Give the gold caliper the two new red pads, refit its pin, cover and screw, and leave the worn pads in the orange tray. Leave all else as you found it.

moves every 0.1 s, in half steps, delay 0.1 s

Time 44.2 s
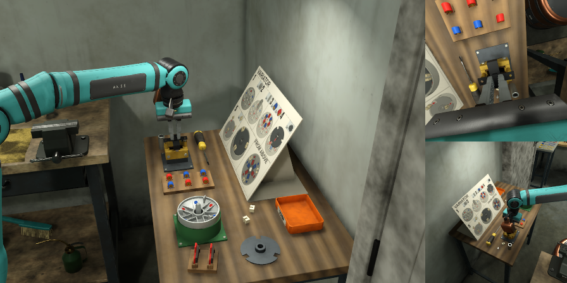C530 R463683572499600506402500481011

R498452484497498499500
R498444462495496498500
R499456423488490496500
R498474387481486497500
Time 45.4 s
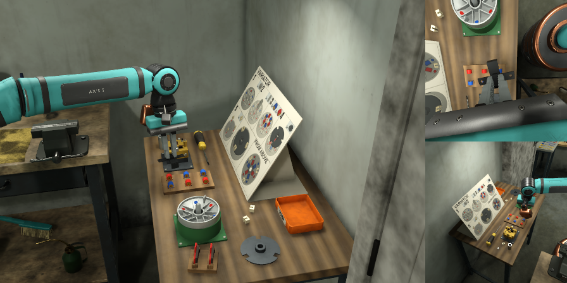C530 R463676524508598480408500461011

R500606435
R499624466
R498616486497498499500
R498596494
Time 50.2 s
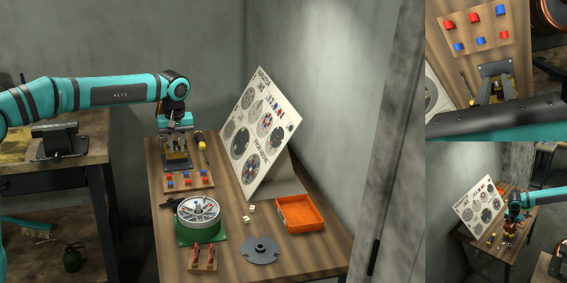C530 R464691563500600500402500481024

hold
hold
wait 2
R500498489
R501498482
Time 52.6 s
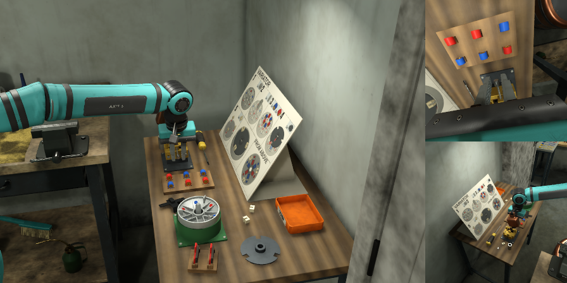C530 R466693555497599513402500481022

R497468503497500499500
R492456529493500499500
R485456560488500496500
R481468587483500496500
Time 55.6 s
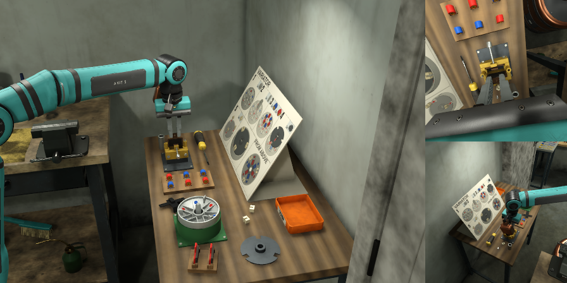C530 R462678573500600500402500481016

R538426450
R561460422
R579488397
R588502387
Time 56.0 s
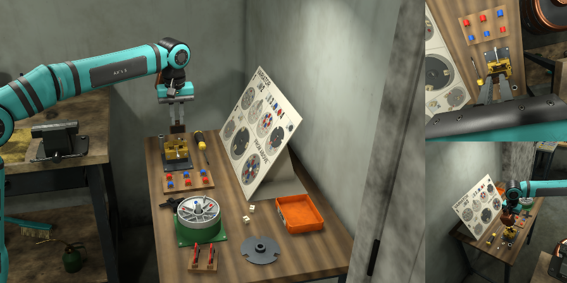C530 R468667565500600500402500481016

R589506384
R591508384
R591510384
R591510384502500499500
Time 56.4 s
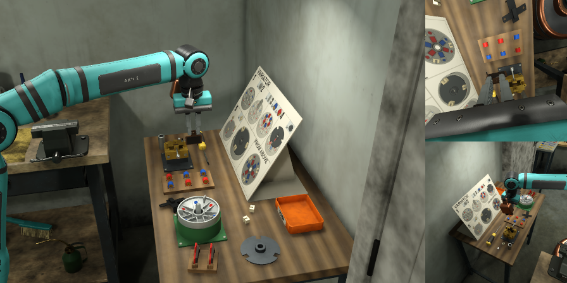C530 R483668548500600500402500481016

R591510384
R591510384
R591508384
R589508384
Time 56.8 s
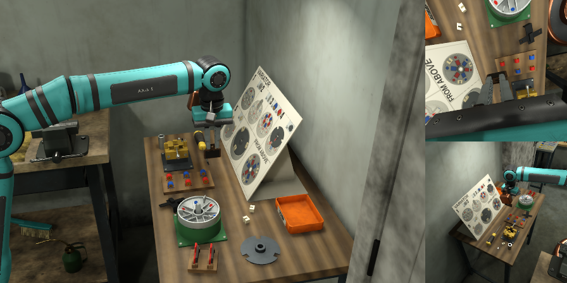C530 R498670530499600502402500481016

R590510386504500500500
R591514388512500502500
R594516395528500506500
R595522404543502511500
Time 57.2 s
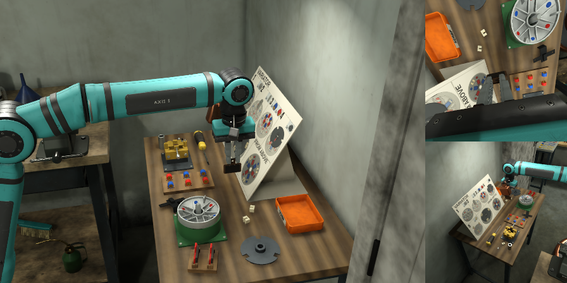C530 R512672512499600505402500481016

R604522421562502514500
R613522444575502515500
R625520469585500513500
R629518489588500514500
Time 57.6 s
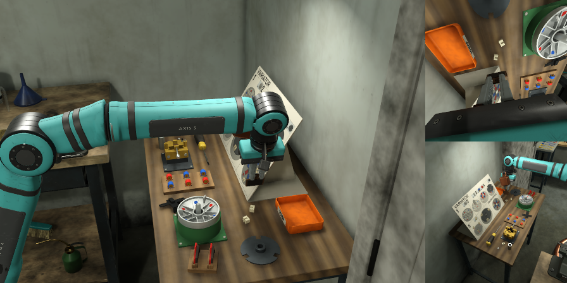C530 R529676501491593536402498481016

R618532500580500511500
R598548503567500510500
R562558505545500505500
R532554504
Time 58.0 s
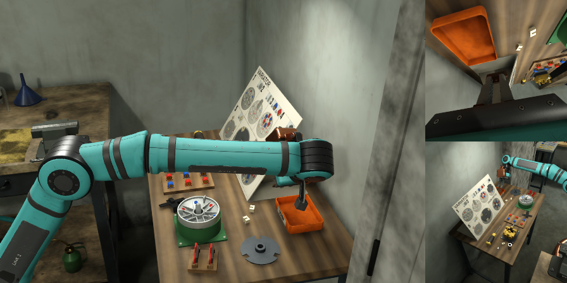C530 R547682500486570570402500481016

R510538503
hold
hold
hold
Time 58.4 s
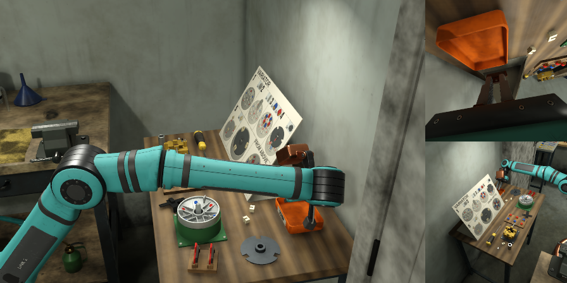C530 R550688500486564575402500481016

hold
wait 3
R499496503
hold
hold
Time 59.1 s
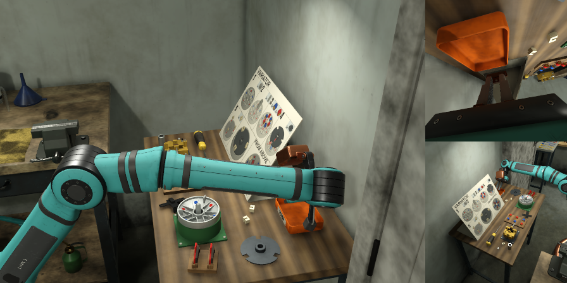C530 R550688501485564575402500481016

hold
hold
R497514499500500500507
R499530496
R499548496
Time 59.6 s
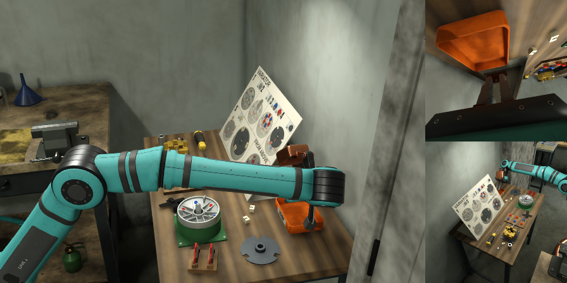C530 R550689501485564575402500481016

R500556494
R500550494
R500542494
R501532491
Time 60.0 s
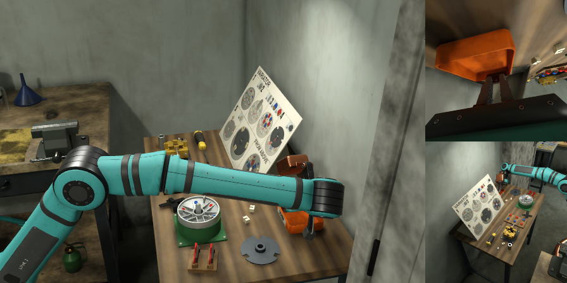C530 R550698500485564575402500481016

R500526489
R499520487
R500514489500500500510
hold
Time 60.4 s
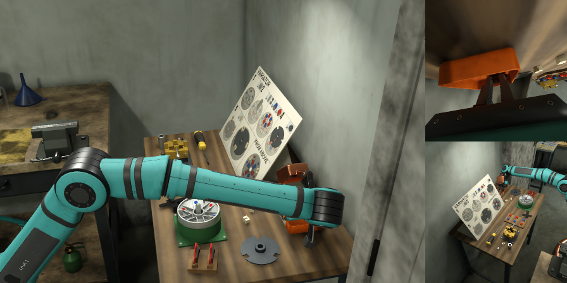C530 R550702498485564575402500481019

hold
hold
hold
hold
R497480499
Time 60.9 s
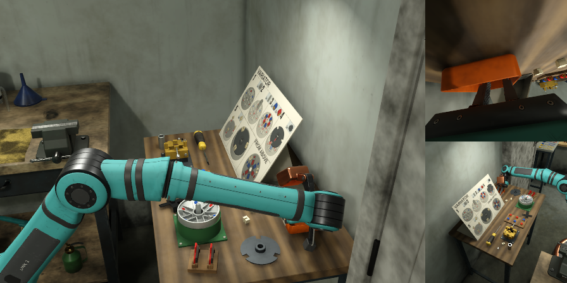C530 R551703498485564575402500481026

R499458496
R498418494
R495390487497506499524
R475382476493522499500
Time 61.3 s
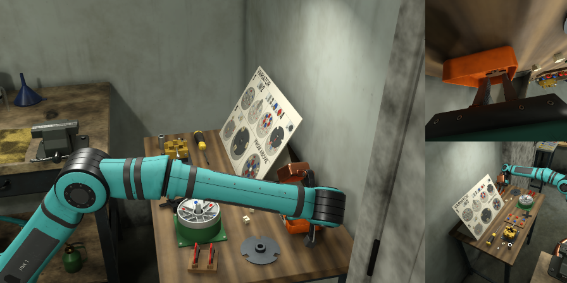C530 R551696497485564575402500481026

R450392462487544499500
R425426448480564499500
R409456440477576501500
R398484433474586504500
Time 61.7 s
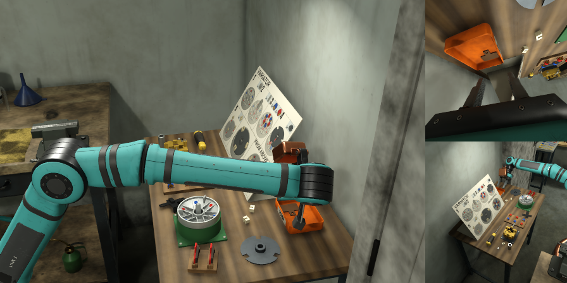C530 R543681492502569572400500504050

R388494426471594507500
R379498419470600512500
R371496416472602516500
R369496415473604519500
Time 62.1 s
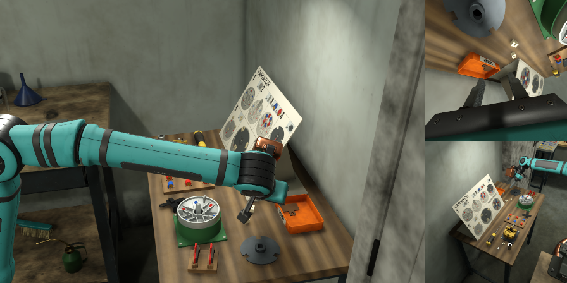C530 R526680480530580552414499552050

R367496416477604522500
R363496417481604527500
R361494416483604528500
R365496421488600529500
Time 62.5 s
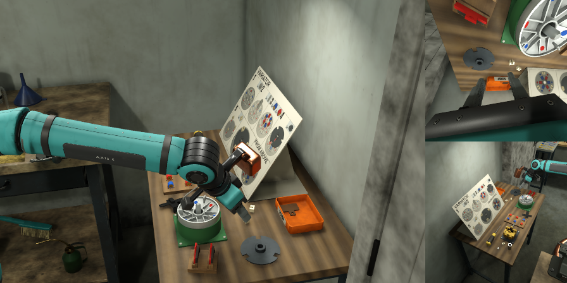C530 R506679467540589522455498589050

R374500428490592528500
R402512445494572524500
R436528465496546517500
R467530483
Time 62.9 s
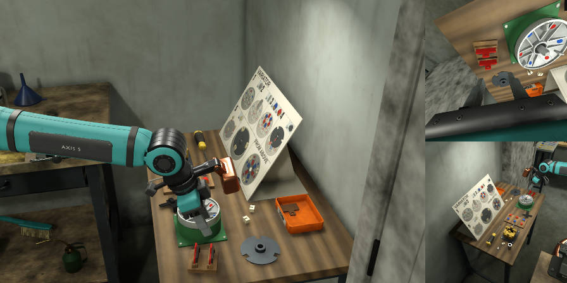C530 R487680457533594501501499600050

R486522493
hold
hold
hold
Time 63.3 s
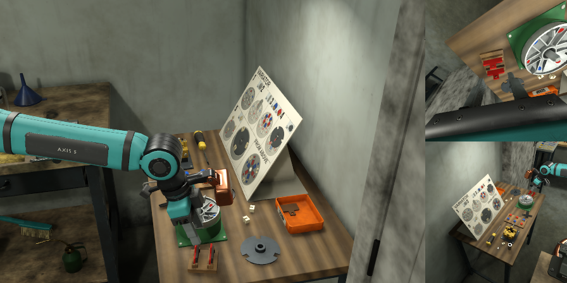C530 R485684455530595498507500600050

hold
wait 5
R499510498500502500478
R499522496
R500532496
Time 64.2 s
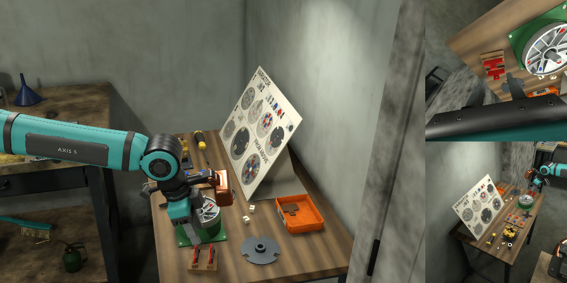C530 R485685455530595498507500600028

R499532496
R499528498
R497524499
R497518499
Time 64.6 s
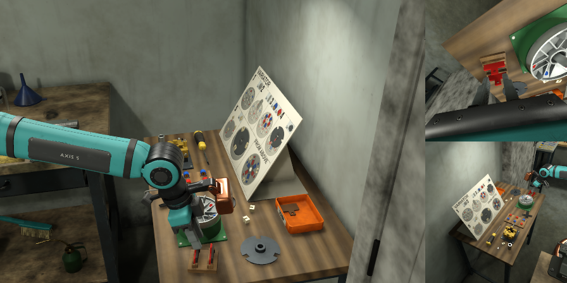C530 R485690454530595498508500600028

hold
R500504500
hold
R498498501502500499472
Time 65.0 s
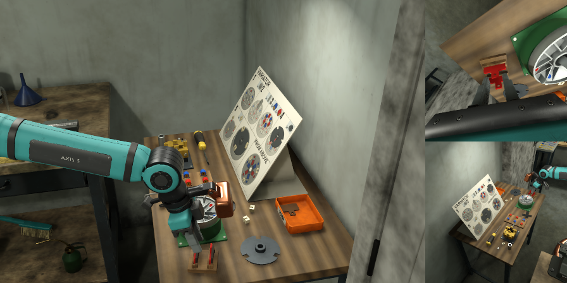C530 R485692454530595498508500600028

hold
hold
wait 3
R500486500
R500474500500502500500
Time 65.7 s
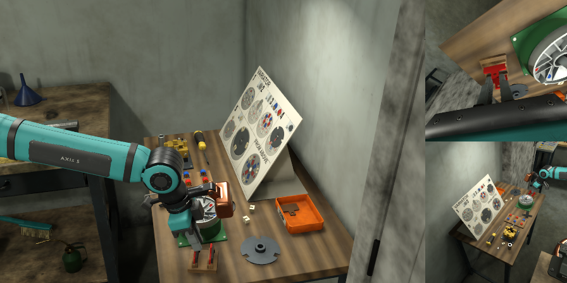C530 R485692454530595498508499600016

R500460500499504503500
R497446499500510504500
R494420502502520510500
R491396510502532514500
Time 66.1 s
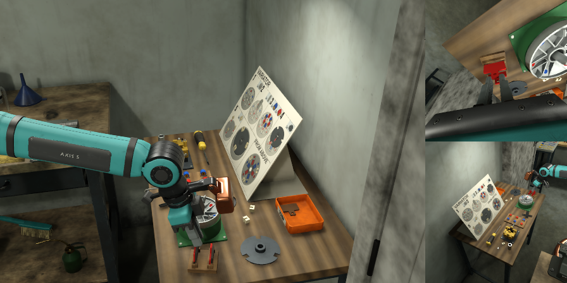C530 R485686454529596497511500599016

R485396543503542512500
R481416581501546508500
R475446616499546503500
R473468636500544500500
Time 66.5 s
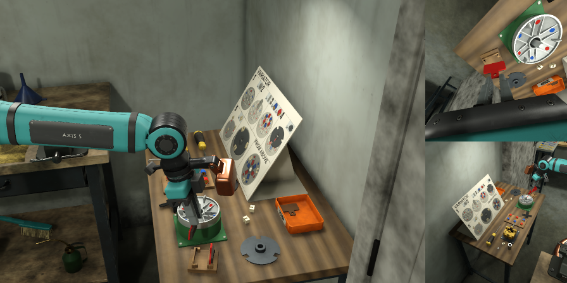C530 R483671461522597493532500595016

R472482645499542498500
R473488647499540496500
R473490647499540496500
R473490647499538496500
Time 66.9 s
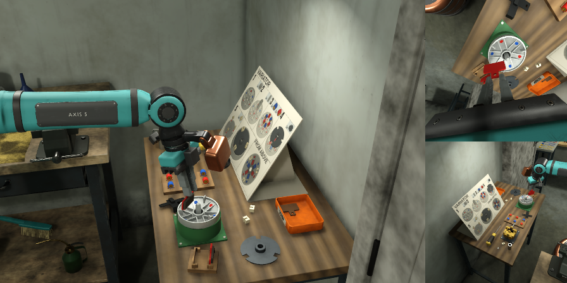C530 R479668484521597487553500585016

R471490648499538496500
R471490648499538496500
R471492648499540496500
R471492648499540496500
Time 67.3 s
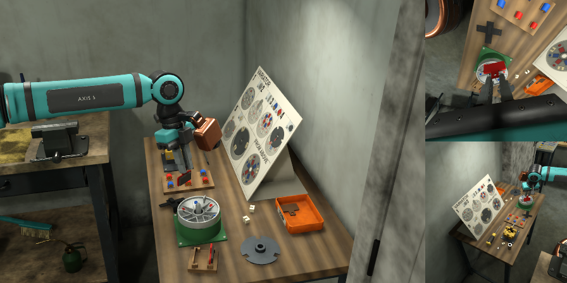C530 R475667507520596481569500572016

R470492646497540497500
R470490646497540497500
R470490646497540497500
R470490646497540499500
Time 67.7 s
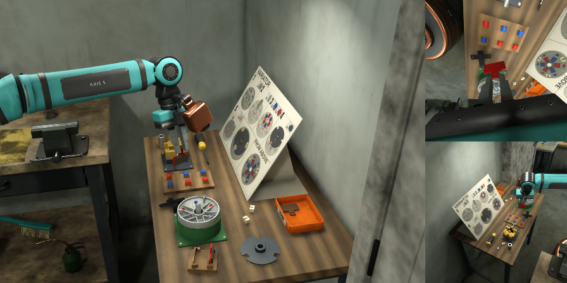C530 R471666530517595475583500555016

R470490646497538499500
R470490646496538500500
R470490646496538500500
R472494639496538500500
